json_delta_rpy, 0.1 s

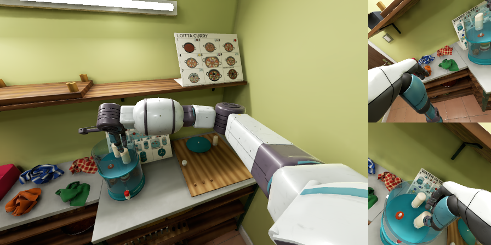R 722 -68 309, -1 0 -100, 96 -26 -1, 17, tips 24 39 153, 34 79 155, 9 75 153. L 552 373 287, 0 0 -100, -100 0 0, 119, tips 21 13 152, 30 -130 154, 6 -130 154. Base. Head -33 31. Camera 120 -47 762, 72 -47 -52, -55 -84 0

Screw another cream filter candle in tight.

{"right": {"position": {"x": 0.1, "y": -1.0, "z": 0.5}, "rotation": {"roll": 0.0, "pitch": -0.1, "yaw": 9.6}, "thumb": {"thumb_x": -2.1, "thumb_y": -1.4, "thumb_z": 0.1}, "middle": {"middle_x": 0.0, "middle_y": 1.4, "middle_z": 1.2}}}
